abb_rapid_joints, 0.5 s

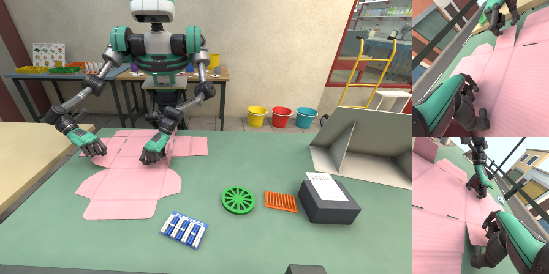R joints 52 24 -26 52 79 -72 -72, 623 -188 808, 8 17 -98, 36 91 19, 27, tips 16 18 107, 16 75 107, 6 44 74, -10 40 66, -21 39 60. L joints 46 12 -36 67 40 -55 -16, 631 43 781, 7 -4 -100, -77 63 -8, 26, tips 16 -18 106, 16 -75 107, 6 -43 74, -10 -40 66, -22 -39 60. Torso joints 250. Base. Camera 1253 250 1297, -85 2 -53, 2 100 1
T_ROB_R: MoveAbsJ [52.3,23.8,-25.9,52.2,79.0,-71.7,-71.6], vmax, fine, tool0;
T_ROB_R: g_MoveTo 26.7;
T_ROB_R: Set_thumb [16.3,17.8,106.7];
T_ROB_R: Set_index [16.3,75.4,107.3];
T_ROB_R: Set_middle [6.3,43.6,74.0];
T_ROB_R: Set_ring [-9.6,40.4,66.3];
T_ROB_R: Set_little [-21.3,39.0,60.0];
T_ROB_L: MoveAbsJ [46.2,11.7,-35.7,66.7,39.8,-54.5,-15.8], vmax, fine, tool0;
T_ROB_L: g_MoveTo 26.0;
T_ROB_L: Set_thumb [15.9,-18.2,106.4];
T_ROB_L: Set_index [16.3,-75.1,107.2];
T_ROB_L: Set_middle [6.3,-43.4,74.2];
T_ROB_L: Set_ring [-9.9,-39.9,66.2];
T_ROB_L: Set_little [-21.5,-39.1,59.7];
Set_torso [250.2];
Set_base [0.0,0.0,0.0];

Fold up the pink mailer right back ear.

T_ROB_R: MoveAbsJ [47.2,22.1,-18.0,57.3,88.7,-70.5,-75.7], vmax, fine, tool0;
T_ROB_R: g_MoveTo 22.5;
T_ROB_R: Set_thumb [19.8,21.8,104.5];
T_ROB_R: Set_index [16.3,75.5,107.3];
T_ROB_R: Set_middle [6.3,43.1,74.2];
T_ROB_R: Set_ring [-9.7,40.6,66.3];
T_ROB_R: Set_little [-20.9,39.0,60.4];
T_ROB_L: MoveAbsJ [45.6,11.5,-35.7,65.3,40.5,-52.8,-17.0], vmax, fine, tool0;
T_ROB_L: g_MoveTo 28.0;
T_ROB_L: Set_thumb [18.2,-16.3,108.3];
T_ROB_L: Set_index [16.2,-75.2,107.2];
T_ROB_L: Set_middle [6.1,-43.5,73.8];
T_ROB_L: Set_ring [-9.9,-40.0,65.7];
T_ROB_L: Set_little [-21.3,-39.1,59.7];
Set_base [0.0,0.1,0.0];
